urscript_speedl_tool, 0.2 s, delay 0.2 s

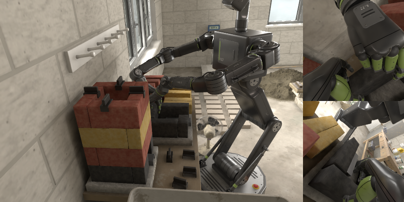R -30 653 1278, -3 97 -25, 99 -1 -14, 44, tips 15 6 125, 15 87 126, 6 43 74, -10 40 64, -22 39 58. L -44 653 1183, 0 100 2, 99 0 -15, 44, tips 15 -6 124, 15 -87 125, 6 -43 74, -10 -40 66, -21 -39 59. Base. Camera 813, -3 44 90, 100 7 0

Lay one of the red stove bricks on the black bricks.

speedl(in_tool([0.069, 0.175, -0.041, 0.16, -0.24, 0.52]), a=5) # right
rq_move(137) # right
set_thumb([0.000, 0.000, 0.000]) # right
set_index([0.000, 0.000, 0.000]) # right
set_middle([0.000, 0.000, 0.000]) # right
set_ring([0.000, 0.000, 0.000]) # right
set_little([0.000, 0.000, 0.000]) # right
speedl(in_tool([0.076, 0.131, -0.024, 0.02, -0.27, 0.50]), a=5) # left
rq_move(140) # left
set_thumb([0.000, 0.000, 0.000]) # left
set_index([0.000, 0.000, 0.000]) # left
set_middle([0.000, 0.000, 0.000]) # left
set_ring([0.000, 0.000, 0.000]) # left
set_little([0.000, 0.000, 0.000]) # left
set_base([0.000, 0.000, 0.00])
